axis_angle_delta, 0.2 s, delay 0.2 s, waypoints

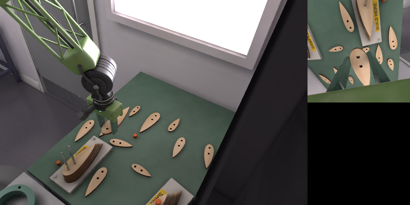R 742 -91 167, 1 0 -100, -78 63 -1, 46. Camera 816 -636 827, 11 71 -70, 99 -11 4

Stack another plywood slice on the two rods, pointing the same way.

position: -8.6 -5.2 2.5; rotation: -0.15 0.82 -0.54 1.0; gripper: 4.4
